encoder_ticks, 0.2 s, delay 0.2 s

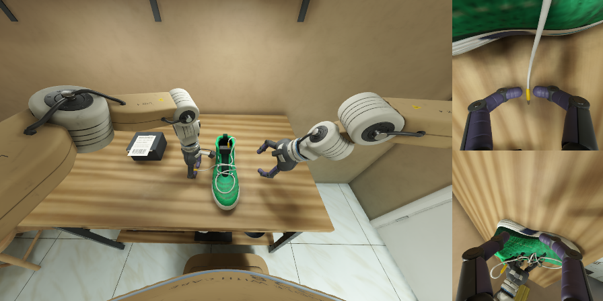R joints 95 40 -96 122 -55 -20 -19, 425 -123 103, 39 42 -82, -91 1 -42, 51, tips 0 -39 146, 0 28 147. L joints 92 1 -110 60 -73 10 140, 460 120 0, 0 0 -100, -98 18 0, 16, tips 0 16 131, 0 -16 131. Torso joints 456. Base. Head 0 48. Camera 105 -1 523, 67 0 -75, 0 -100 0
3125,2503,951,3432,1421,1825,1835,51,0,-39,146,0,28,147,3098,2062,796,2735,1221,2160,3645,16,0,16,131,0,-16,131,456,0,0,2048,2047,2594

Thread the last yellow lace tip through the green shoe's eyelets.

3125,2503,951,3433,1421,1825,1835,20,0,-19,146,0,15,147,3098,2062,796,2735,1221,2160,3645,0,0,7,130,0,-7,131,456,0,0,2048,2047,2592
